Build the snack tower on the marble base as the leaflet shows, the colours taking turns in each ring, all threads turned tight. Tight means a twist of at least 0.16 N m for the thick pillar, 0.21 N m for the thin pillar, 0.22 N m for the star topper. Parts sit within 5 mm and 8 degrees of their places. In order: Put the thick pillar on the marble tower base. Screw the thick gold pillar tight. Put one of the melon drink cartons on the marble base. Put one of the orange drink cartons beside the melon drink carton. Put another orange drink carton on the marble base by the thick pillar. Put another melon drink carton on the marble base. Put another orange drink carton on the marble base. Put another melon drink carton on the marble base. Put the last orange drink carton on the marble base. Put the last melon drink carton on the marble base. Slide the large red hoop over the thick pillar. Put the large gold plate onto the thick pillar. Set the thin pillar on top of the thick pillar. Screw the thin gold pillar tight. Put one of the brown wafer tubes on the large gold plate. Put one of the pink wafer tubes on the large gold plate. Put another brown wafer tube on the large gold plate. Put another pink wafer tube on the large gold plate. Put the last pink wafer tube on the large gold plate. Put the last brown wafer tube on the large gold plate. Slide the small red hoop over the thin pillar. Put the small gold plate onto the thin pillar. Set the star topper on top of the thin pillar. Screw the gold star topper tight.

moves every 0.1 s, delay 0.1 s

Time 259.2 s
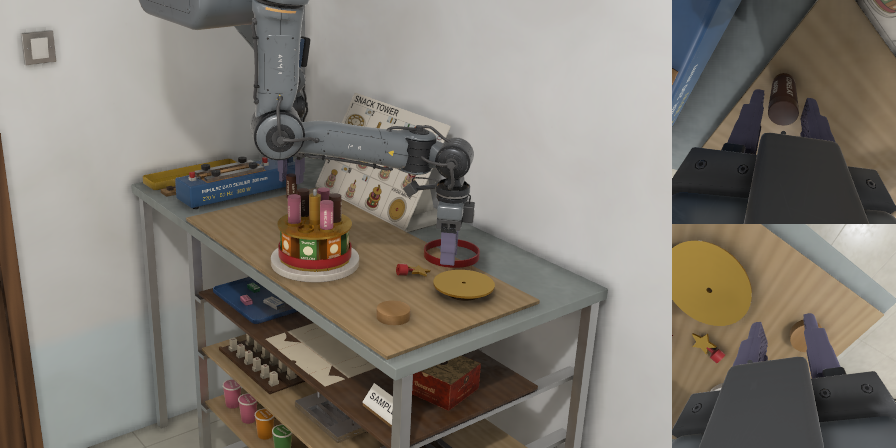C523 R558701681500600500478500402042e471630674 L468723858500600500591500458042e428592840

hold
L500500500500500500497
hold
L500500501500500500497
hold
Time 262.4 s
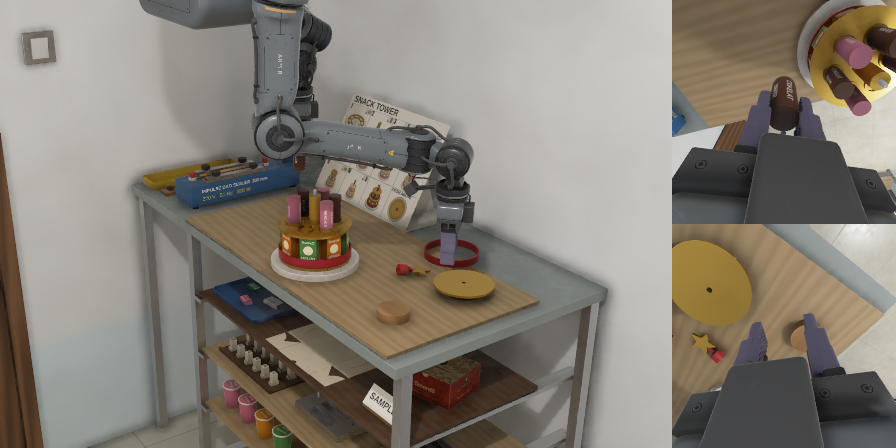C523 R558701682500600500478500402042e471630674 L478675776500600500508500400029e448575840

L507492438500522500500e546506455
L507492439500522500500e548495449
L507495445500520500500e541493450
L506500453500517500500e528500456
L503508467500512500500e515506468
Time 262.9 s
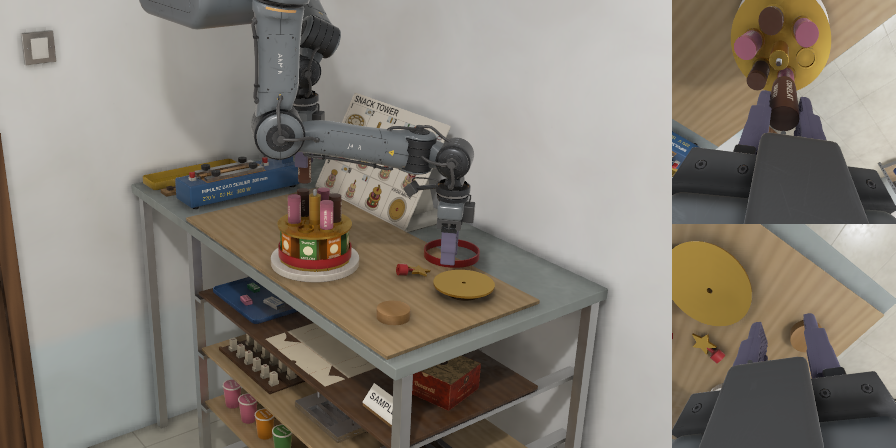C523 R558701681500600500478500402042e471630674 L482672744501600501468501405029e474576814

L502513481499507500500
L501515492499503500500
L500514498500501500500
L500509500
L501504500
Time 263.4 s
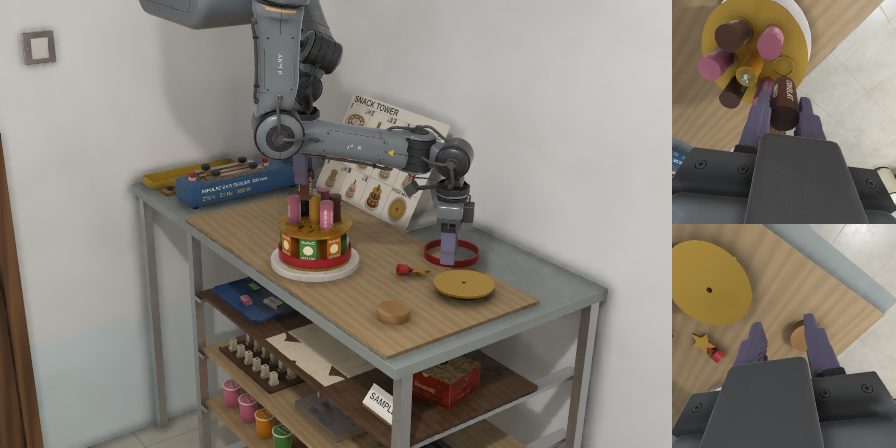C523 R558701681500600500478500402042e471630674 L482679736500600500459500409029e477580804

hold
hold
hold
L499509501
L499518502
L499526501
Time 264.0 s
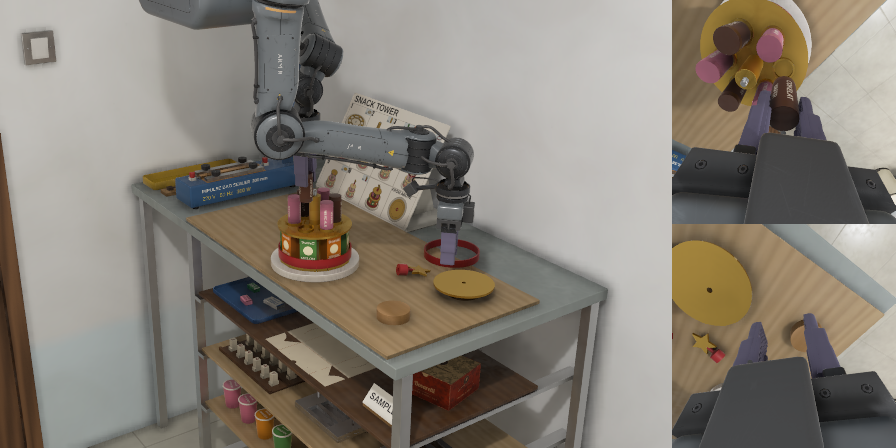C523 R558701682500600500478500402042e471630674 L482681736500600500459500409029e477582803

L501530500
L500527500e496511494
L500520500
L501514501
L500510500
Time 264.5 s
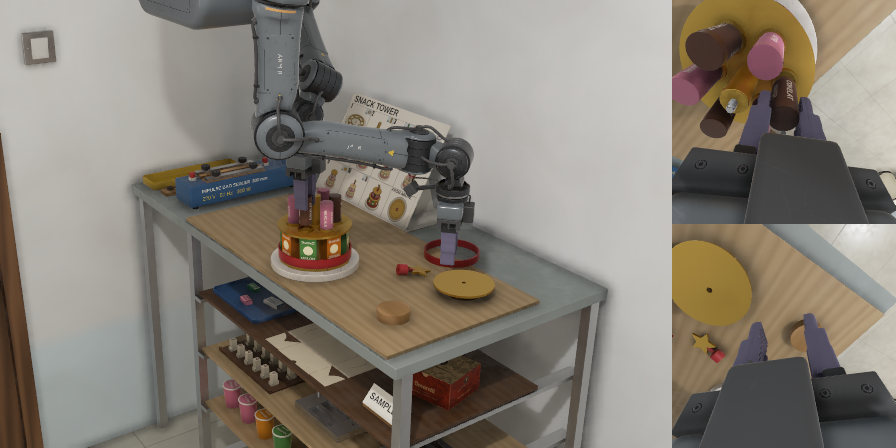C523 R558701682500600500478500402042e471630674 L482695737500600500459500409029e474588801

L499507500
L500504500
hold
hold
L500500500500500500508
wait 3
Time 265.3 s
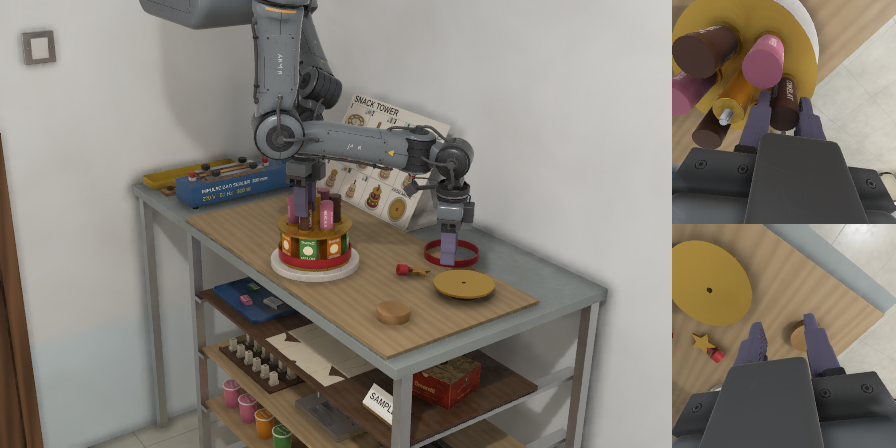C523 R558701682500600500478500402042e471630674 L482698737500600500459500409029e473590800

hold
hold
L500496500
L500489500
L501477500
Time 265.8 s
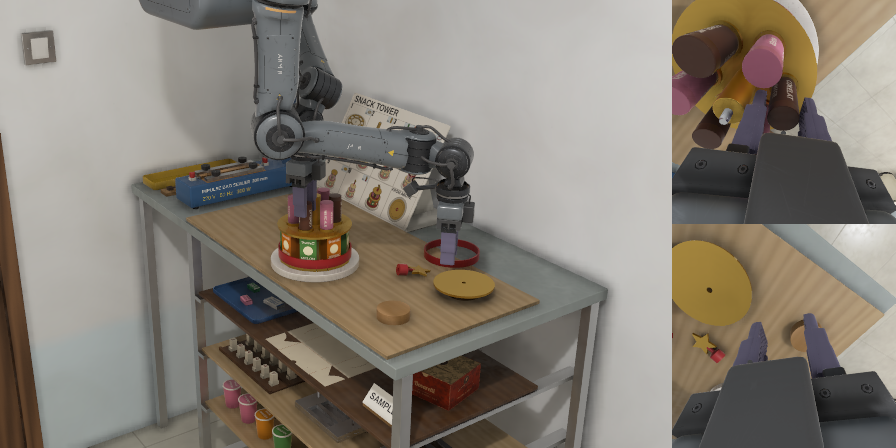C523 R558701681500600500478500402042e471630674 L482697736500600500459500409037e473590800

L500465500e508482508
L500462500e509479507
L500468501
L500477500
L500485500
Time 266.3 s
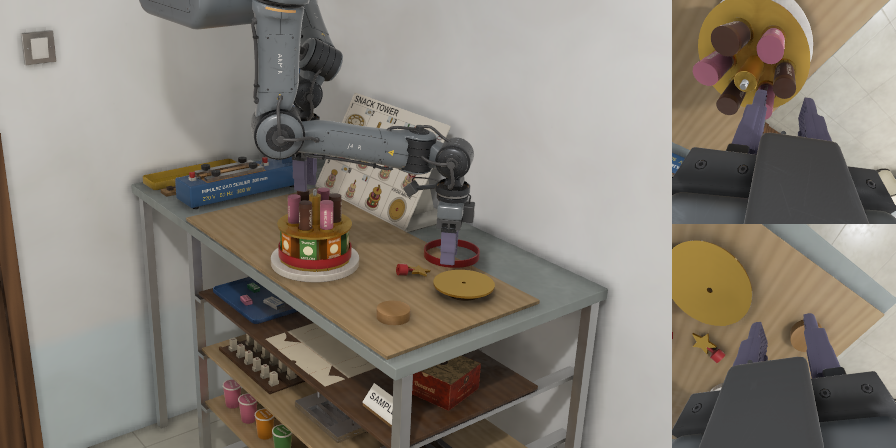C523 R558701682500600500478500402042e471630674 L482681737501600500459500409037e477582804

L500491500
L500495500
hold
L500499500
hold
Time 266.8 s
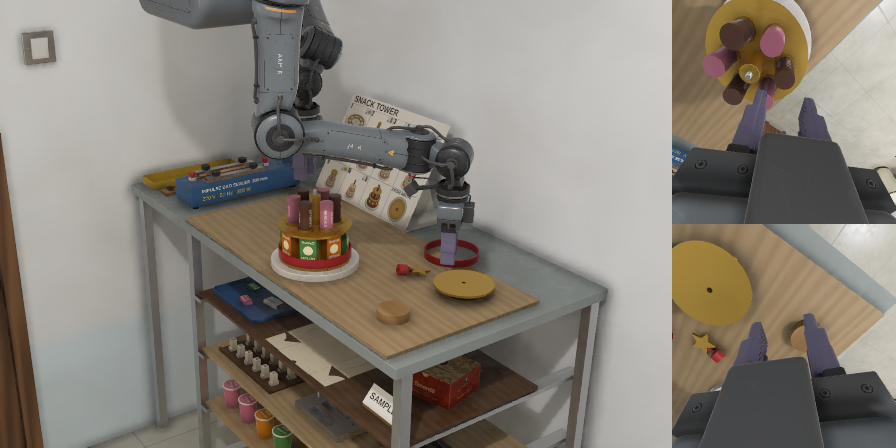C523 R558701682500600500478500402042e471630674 L482676737500600500459500409037e477579805

hold
hold
B503498500
B510491500
B520482500
B530473499
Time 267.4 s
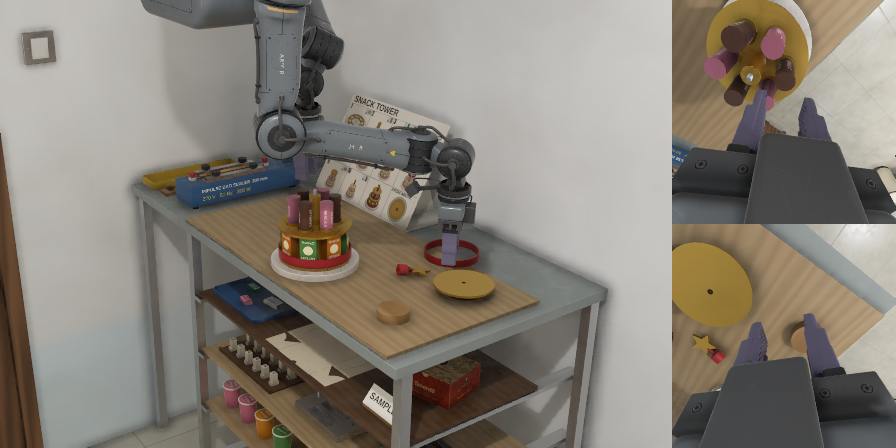C523 R560701681500600500478500402042e473630674 L484676737500600500459500409037e480579804

L502500500 B537466499
B542462500
B544460500
B543461499
B540464499
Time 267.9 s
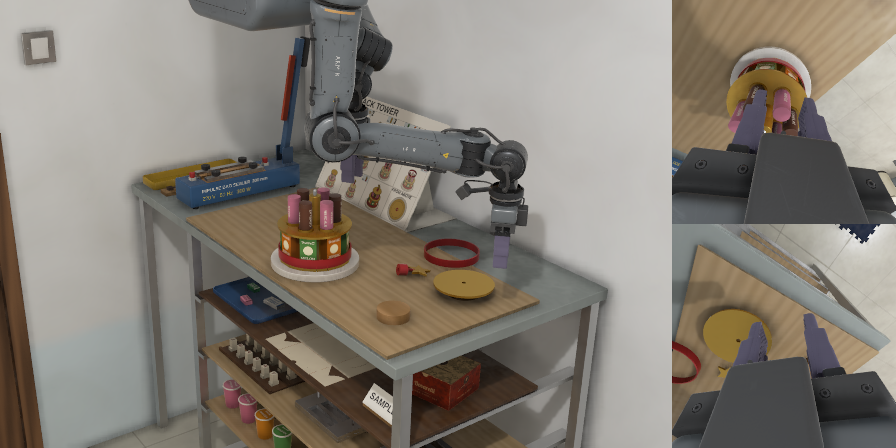C523 R588701677500600500478500402042e501630670 L512676733500600500459500409037e507579801

B534469500
B526476500
B516485500
B506495500
hold
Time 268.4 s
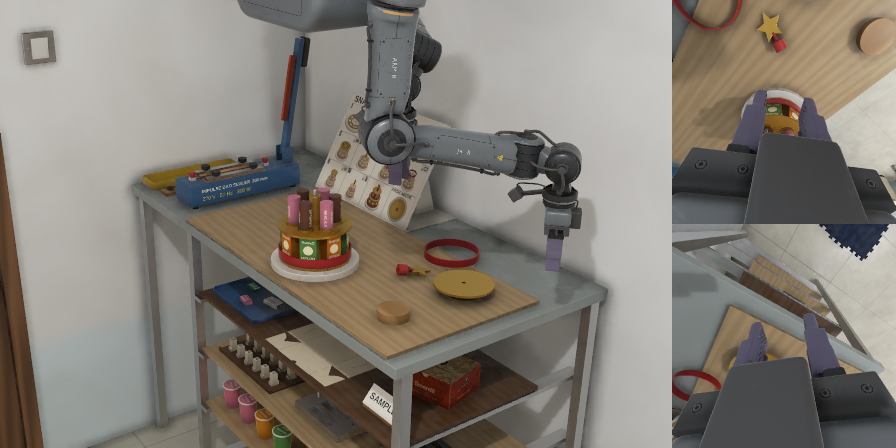C523 R612701674500600500478500403042e524630667 L535675729500600500459500409037e530579797

hold
hold
hold
hold
R498501506500494500518 L504505507500502500523
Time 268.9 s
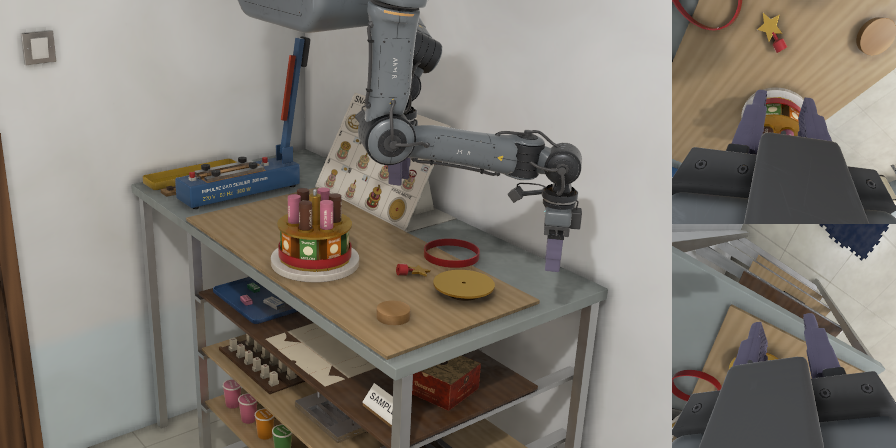C523 R611701674500600500478500402042e523630667 L535676730500600500459500409037e530579797

R495503514500486500500 L508512516500505500500
R490507526500474500500 L514522529500508500500
R486510536500463500500 L519530538500510500500
R483512543500456500500 L522534544500512500500e490498519
R482514547500453500500 L523535545500513500500
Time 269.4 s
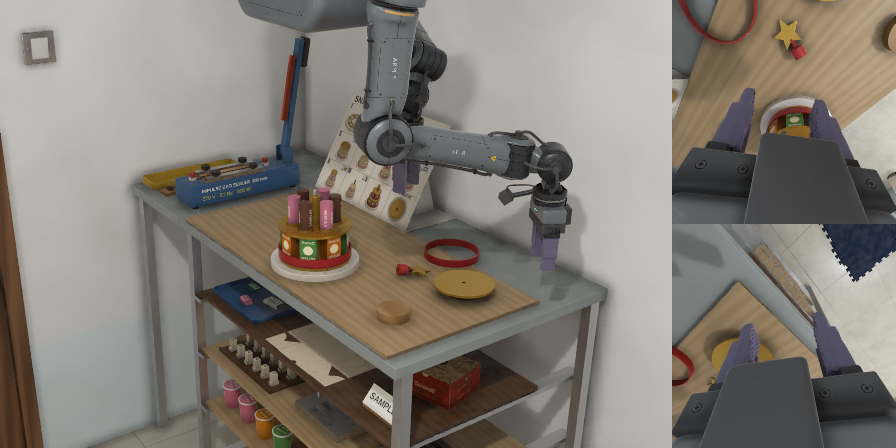C523 R607704685500600500516500401060e521630665 L541685741500600500449500414060e526580804

R482514548501452500500 L523535546500513500500
R482513548501451500500 L523535545500513500500e487511509
R482513548501451500500 L523535544500513499500e486517505
R482513548501452500500 L521535541500512499500e488520500
R482513548500451500500 L515534530500508500500
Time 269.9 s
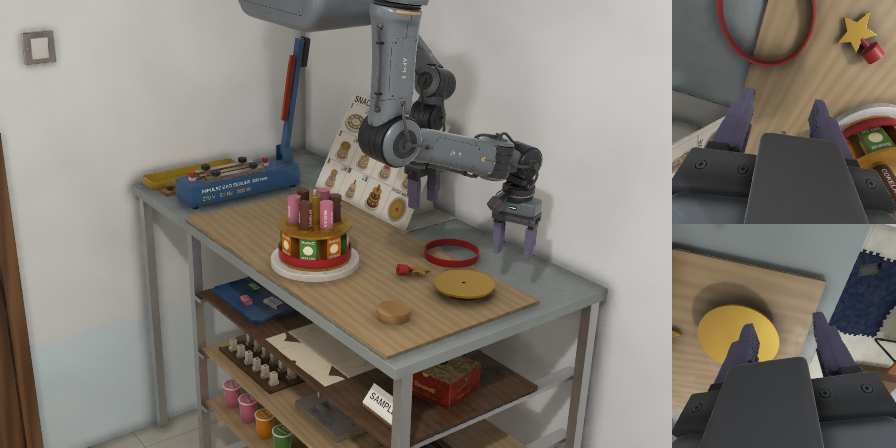C523 R598711709500600500584500446060e526630662 L552703764500600500431500427060e521584809

R483513547500452500500 L508531517500505500500
R484512544501455500500 L504524506e494519487
R485511540501460501500 L501516502e493516491
R488508532500468501500 L499509500
R492506524500476500500 L500505499
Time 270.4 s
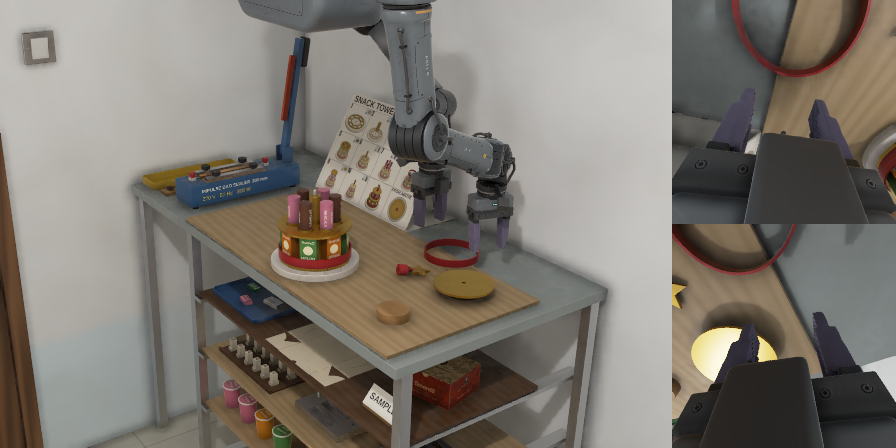C523 R587719736500600500592500539060e540629667 L558720775499600500423500436060e517594804

R494504516501484500500
R496502509501491500500
R498501505500495500500
R499501503
R500500502500499500500
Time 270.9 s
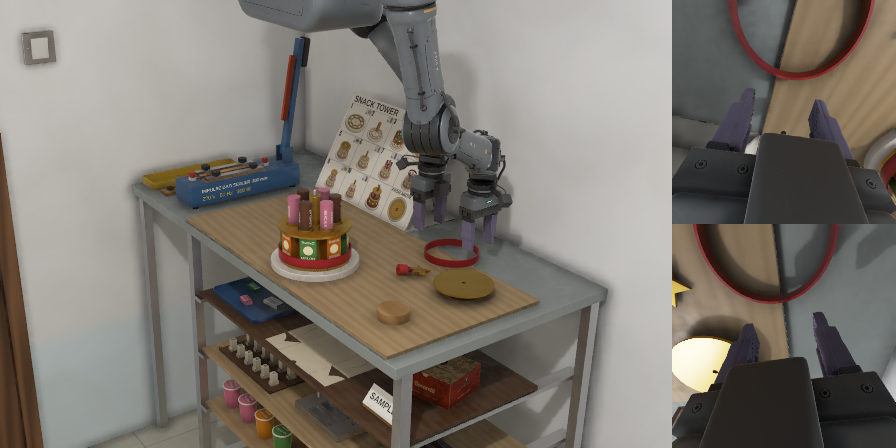C523 R584721744500600500577500564060e545628672 L558721775500600500423500436060e517595803

hold
hold
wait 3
R499501500
L500501500
hold
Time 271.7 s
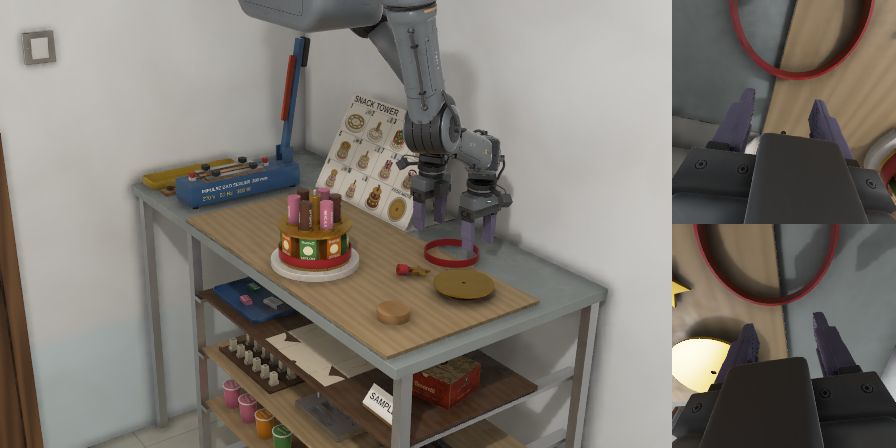C523 R584721744500600500577500564060e545628673 L558721775500600500423500436060e517595803

hold
hold
R500507499501500501500 L499507499
R499516499 L499515498
R499522499 L499521498e493518483
R500522500 L500523500
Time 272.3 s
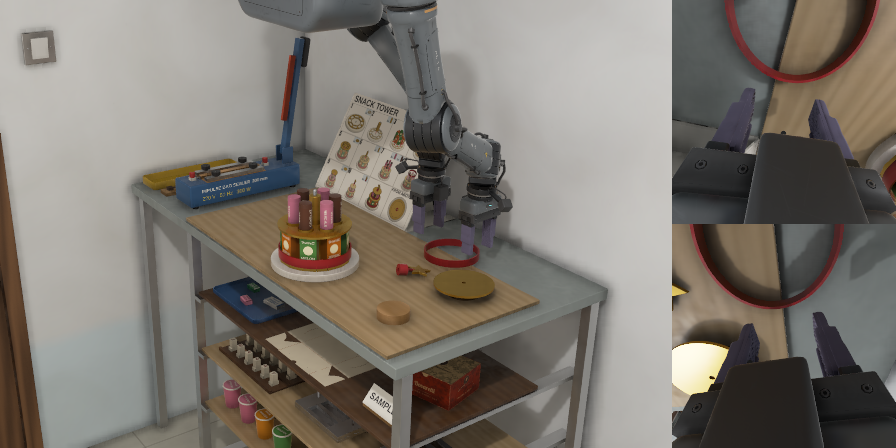C523 R584723744500600500577500564060e546628674 L557723775500600500424500436060e517597800

R500518499 L499519501
R501512499 L501512499
R500507500 L501507500
R500503501 L500504500
R498501502 L501501499
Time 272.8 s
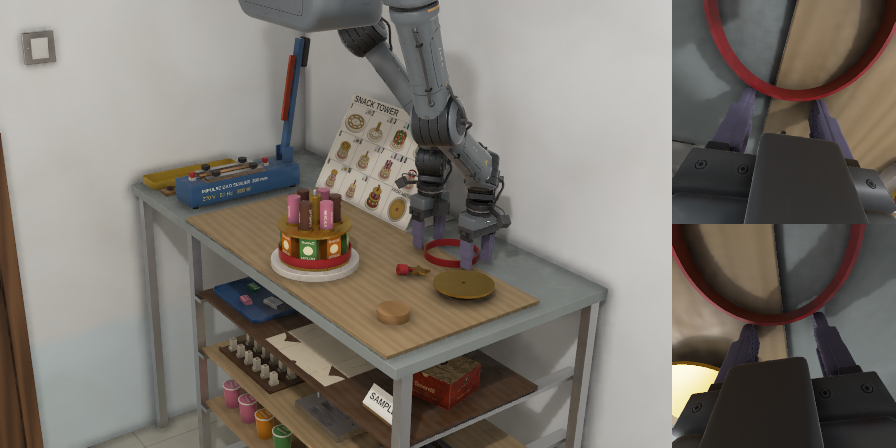C523 R583733744500600501577500564060e549626679 L557733774500600500423500436060e515604791

R497500503 L503500497
R497500504 L503500497
R497500503 L503500496
R498500503
L502500497
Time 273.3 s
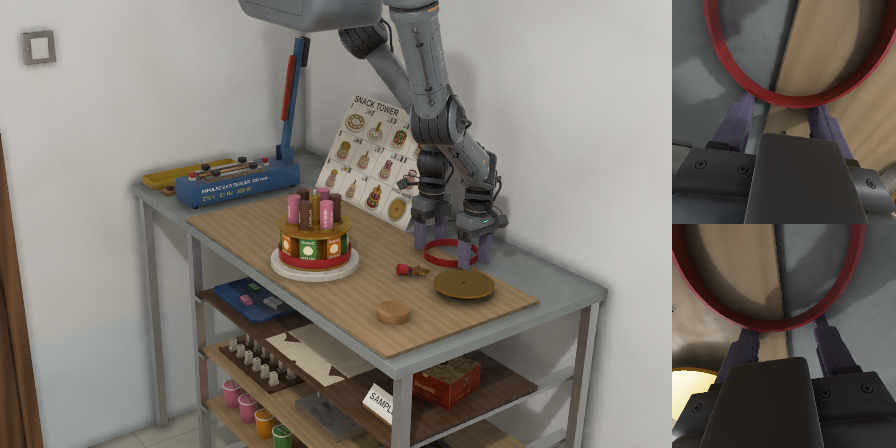C523 R582734745500600500577500564060e549626680 L558734774500600500424500436060e515605788

L502500497
hold
hold
R498490502 L502490497
R498478502 L502478497
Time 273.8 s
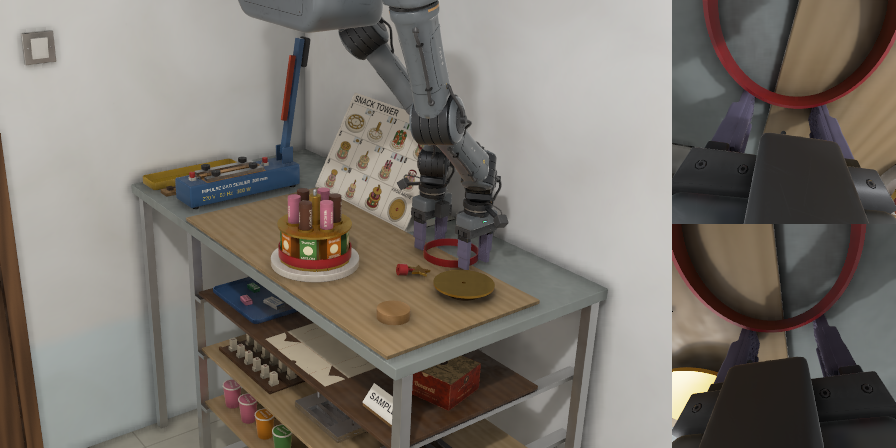C523 R582733745500600500577500564060e549626680 L558733774499600501423500436060e515605788

R499465503 L503464498
R499455503 L502454497
R499451502 L502450497e502470537
R498450502 L502450497e503470531
R499450502 L502450497e501472527
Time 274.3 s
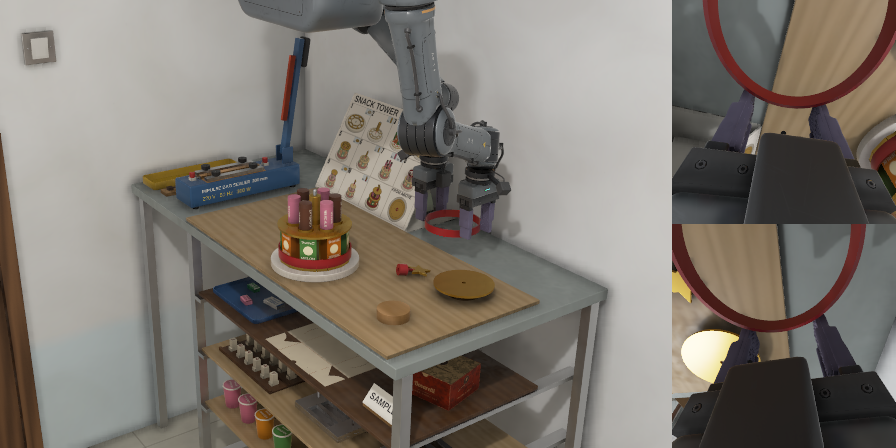C523 R582711745500600500577500564060e543628671 L558711774500600501424501435060e516593807

R499451502 L502450498e500473524
R499455502 L502455497e500476519
R499462501 L502461497e500479515
R499472501 L502471497
R498482502 L502481498
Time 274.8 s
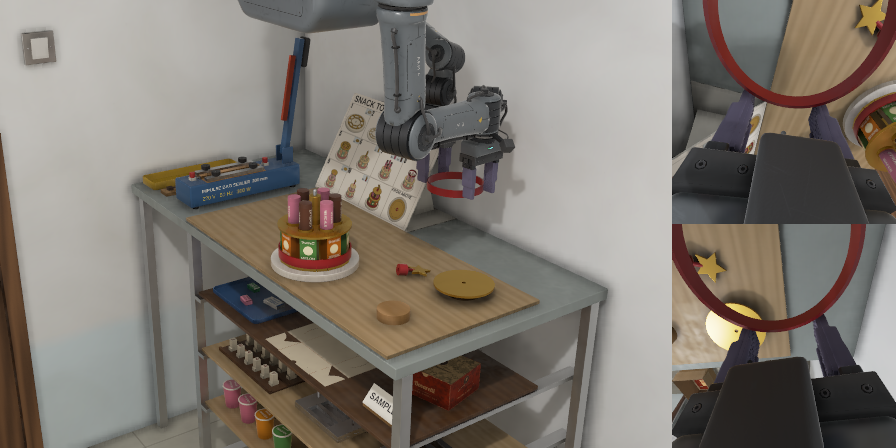C523 R582688745500600500577500564060e533630672 L559688774500600501424501435060e516580818

R498490502 L501489498
R499495502 L502494497
R499497501 L502497497
hold
hold
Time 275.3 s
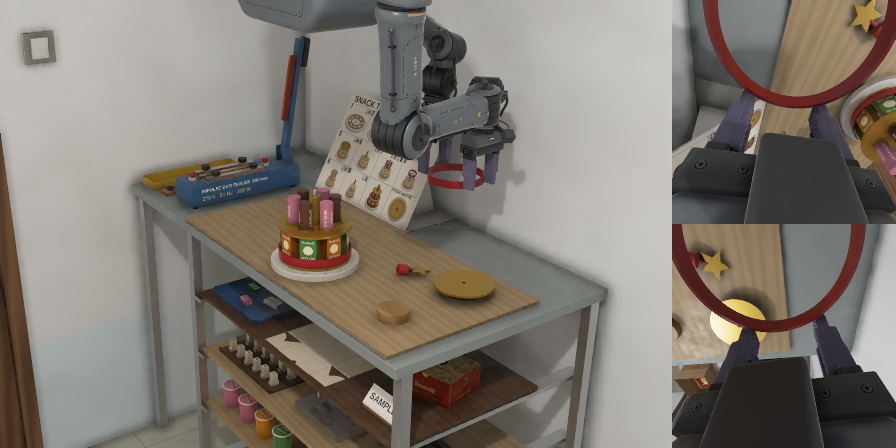C523 R582684745500600500577500564060e531630673 L558684773499600501424500436060e516577820

R499500502
hold
B499501500
B498502500
B497503500
B496503500
B494504500
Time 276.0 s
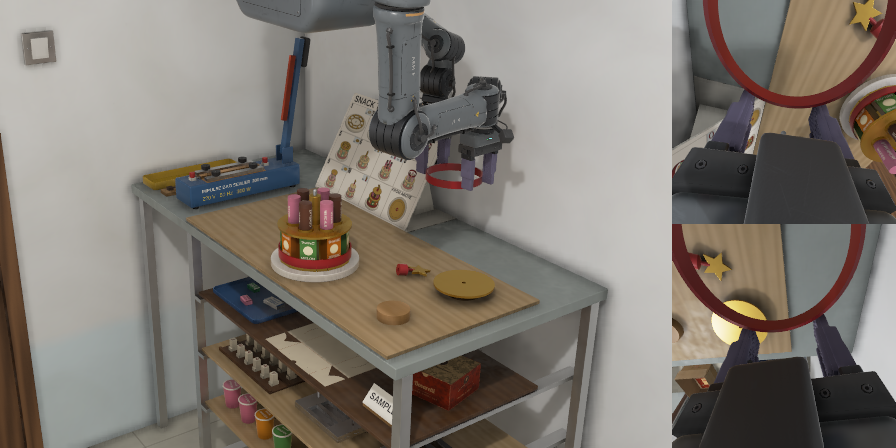C523 R581684745500600500577500564060e530630673 L557684774499600501424500436060e515577820

B493505500
B493506500
B493506501
B493506501
B493506500
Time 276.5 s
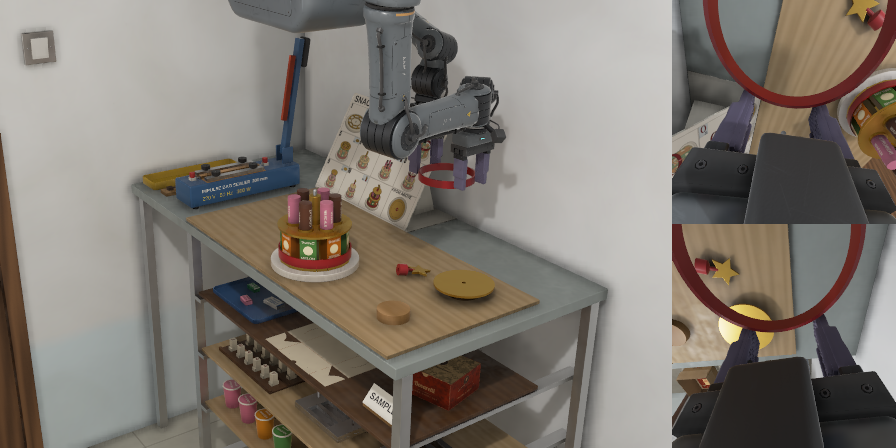C523 R577684746500600500577500564060e525630674 L553684774499600501424500436060e511577821

B493506500
B493506500
B493506500
B494505500
B495504500
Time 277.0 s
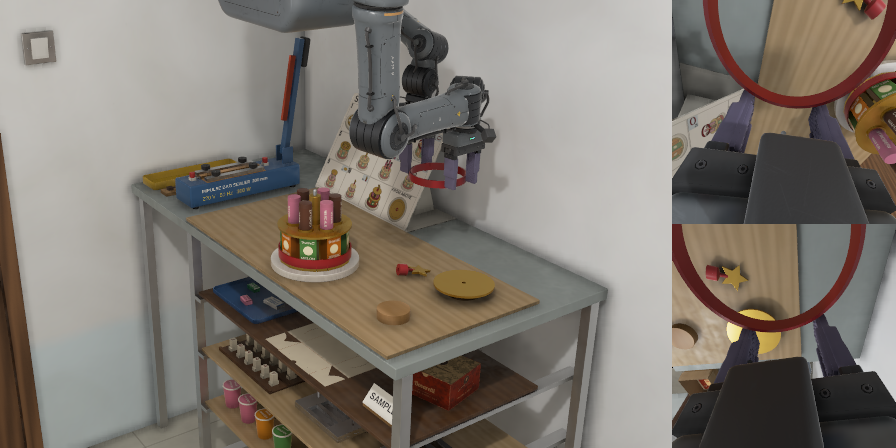C523 R571684746500600500577500564060e520630674 L547684775499600501424500435060e505577821

B496503500
B497503500
hold
B497502500
B489509501
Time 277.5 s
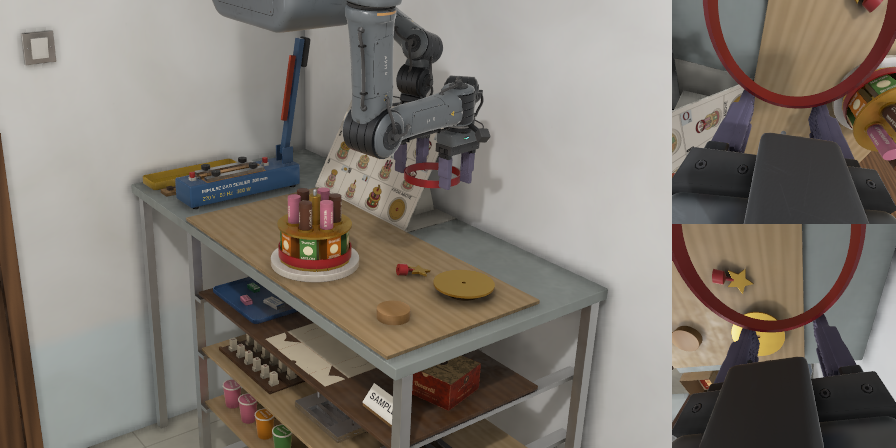C523 R569684747500600500577500564060e517630675 L545684775499600501424500435060e503577821

B478518501
B470525501
R497500502 B469526501
B477519501
B490508500
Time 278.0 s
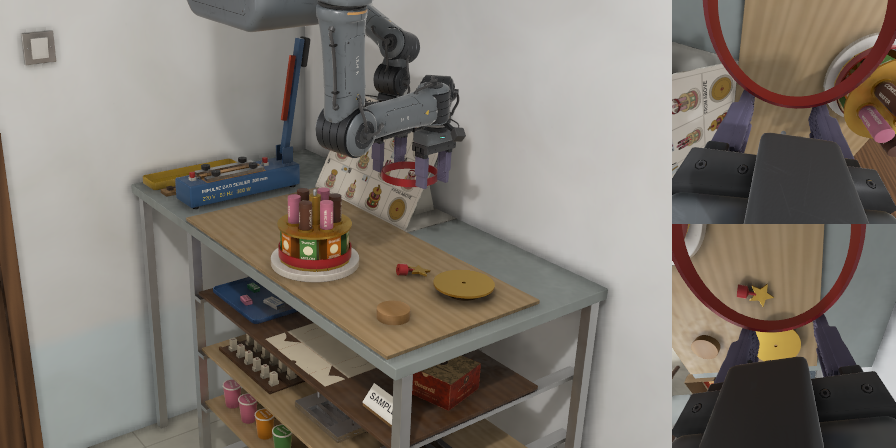C523 R553684748499600500576501565060e502630676 L529684777499600501424500435060e487577823

hold
hold
hold
hold
hold
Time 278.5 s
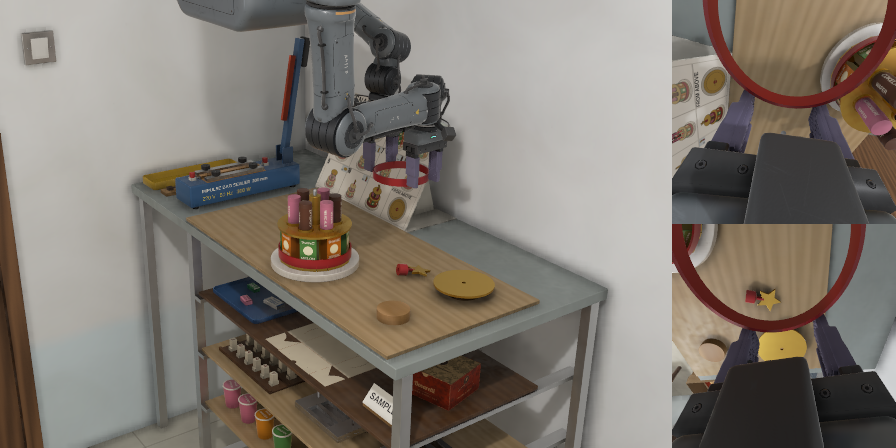C523 R550684749500600500576500565060e499630676 L526684777499600501424500435060e484577823

R493500500501502500500 L498500497499503499500
R485499497501505500500 L493499496499505499500
R473498492501509500500 L485498494499509500500
R463497488500513500500 L479496493499513500500
R454496485500515501500 L474496491499516499500
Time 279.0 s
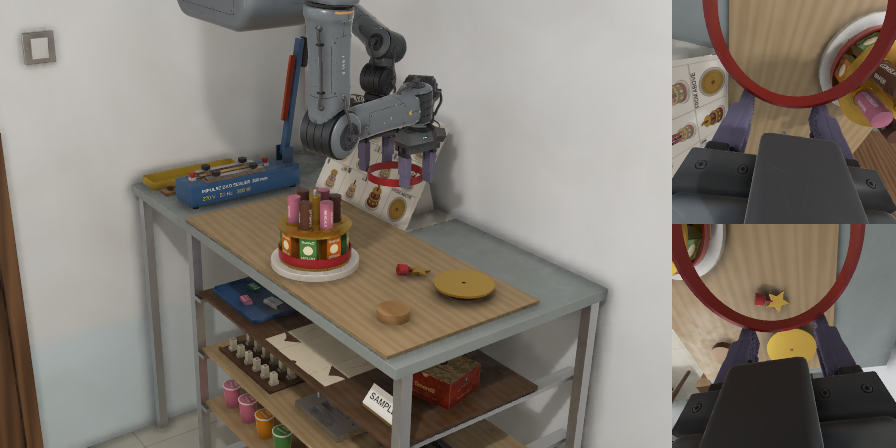C523 R544683746500600500581500558060e495630672 L523683776499600501419500441060e483577825

R451496485501517501500 L472496491499517499500
R450496486501517500500 L471496490499518500500
R450496486501517500500 L472496489499518500500
R450496487501517501500 L472495488499518500500e497495505
R449496488501517501500 L471495488499518500500e498495504
